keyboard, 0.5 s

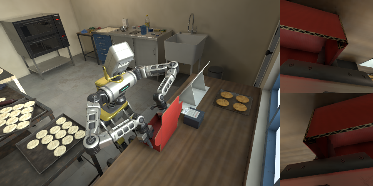R 4 842 608, 33 91 -24, 58 0 81, 9. L 144 835 802, 34 91 -24, 59 -1 81, 10. Base. Camera 865, -5 57 82, 100 9 0

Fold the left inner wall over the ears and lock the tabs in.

R> x9 L> d1 r2 w1 x3
